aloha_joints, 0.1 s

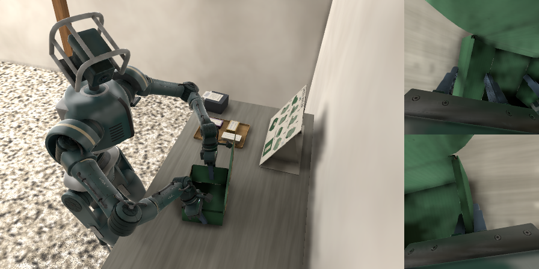R joints 72 33 -103 103 43 -64 78, 488 -102 23, 43 5 -90, 12 -99 0, 9. L joints 60 43 -78 105 65 -70 68, 465 125 61, 18 -24 -95, 10 -96 26, 56. Torso joints 421. Base. Camera 678 -941 1136, -19 76 -62, 97 26 2
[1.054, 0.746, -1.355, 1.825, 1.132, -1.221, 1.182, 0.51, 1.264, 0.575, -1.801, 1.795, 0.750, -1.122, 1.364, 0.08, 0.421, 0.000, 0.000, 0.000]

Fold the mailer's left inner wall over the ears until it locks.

[1.055, 0.721, -1.391, 1.837, 1.034, -1.259, 1.241, 0.51, 1.247, 0.575, -1.812, 1.793, 0.708, -1.111, 1.385, 0.00, 0.420, 0.000, 0.000, 0.000]
